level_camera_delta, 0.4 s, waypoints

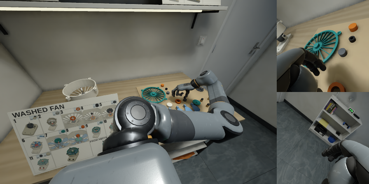R 438 285 -252, 0 100 0, 97 1 25, 96, tips 17 -13 122, 29 106 123, 6 107 125, -18 107 121. L 319 477 533, -1 100 0, 93 0 -37, 62, tips 17 -8 124, 27 -86 125, 6 -86 124, -13 -40 67. Base. Head 76 40. Camera 552, 0 64 77, 100 0 0

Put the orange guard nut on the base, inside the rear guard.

R499500500t500500500i500500500r500500500 L502550498500500498501t500500500i500500500m500500500r500500500 B500500500
